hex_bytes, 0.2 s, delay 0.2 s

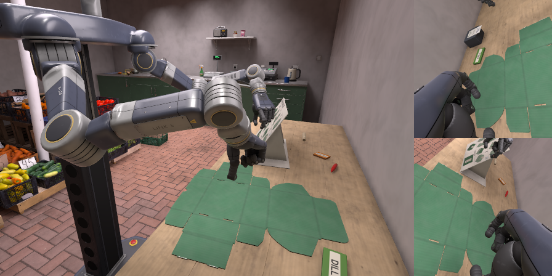R 85 276 504, 4 100 6, 54 -7 84, 31, tips 16 16 114, 16 78 111, 6 44 74, -10 40 66, -22 39 60. L 213 275 881, 1 100 -7, -14 7 99, 33, tips 16 -14 110, 15 -80 111, 6 -44 75, -10 -40 66, -21 -39 60. Base. Camera 503, 0 34 94, 100 -1 0

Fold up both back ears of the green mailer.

8027F689D800800800AD58008008008078017F480080080080080080080080080080180D897800800800BF77FF7E07F680481D7EC8007FF7F98008097F97FF7F37F0800800800
